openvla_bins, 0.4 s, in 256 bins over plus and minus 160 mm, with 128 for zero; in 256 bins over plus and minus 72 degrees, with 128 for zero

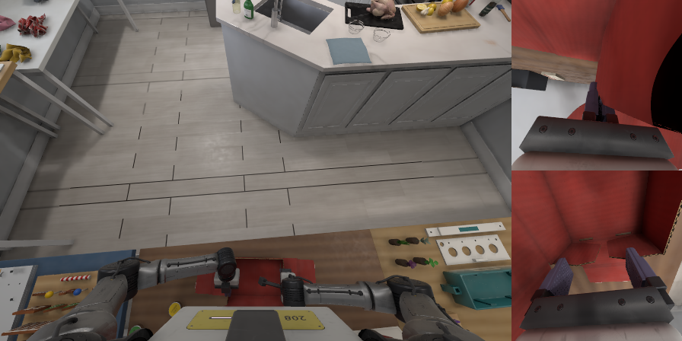R 122 473 711, 0 44 90, 2 -90 44, 86. L -115 504 718, -1 92 40, 100 2 -1, 2. Base. Head 0 69. Camera 923, 0 -36 -93

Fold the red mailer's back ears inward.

128 128 129 131 128 128 234 129 128 128 128 128 128 82 128 128 128 128 128
